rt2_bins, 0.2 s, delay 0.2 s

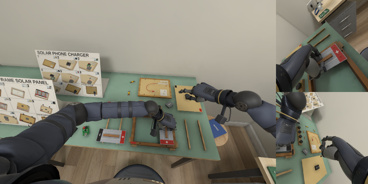R 493 -229 190, 33 8 -94, 57 78 27, 0, tips 32 78 94, 29 109 121, 5 40 64, -10 37 59, -22 38 54. L 379 -126 24, -1 0 -100, -1 100 0, 2, tips 18 -34 106, 18 -57 108, 6 -45 63, -10 -43 56, -22 -42 51. Base. Camera 125 8 677, 62 6 -79, 10 -99 0

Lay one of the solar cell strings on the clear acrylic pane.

0 128 128 128 128 128 128 255 128 128 128 128 128 128 128 128 128 128 128 128 128 128 128 130 128 125 127 133 125 255 128 128 128 128 128 128 128 128 128 128 128 128 128 128 128 128 128 128
